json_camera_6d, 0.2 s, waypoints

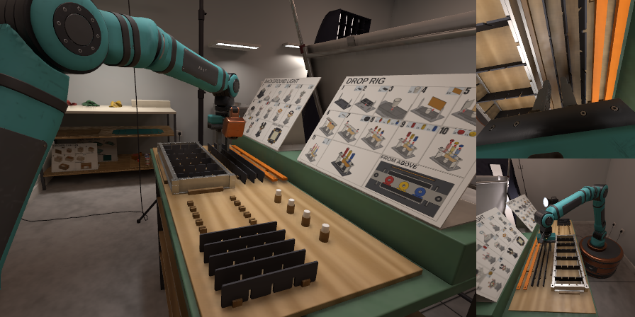R -56 -40 937, -5 96 27, 90 -8 42, 20. Camera 299, 5 -96 -27
{"arm": {"position": [-0.056, -0.040, 0.937], "rotation": [-0.426, -0.263, 0.866, 0.904, -0.075, 0.421], "gripper": 0.020}}

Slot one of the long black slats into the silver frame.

{"arm": {"position": [-0.055, -0.034, 0.945], "rotation": [-0.375, -0.268, 0.887, 0.926, -0.058, 0.373], "gripper": 0.020}}
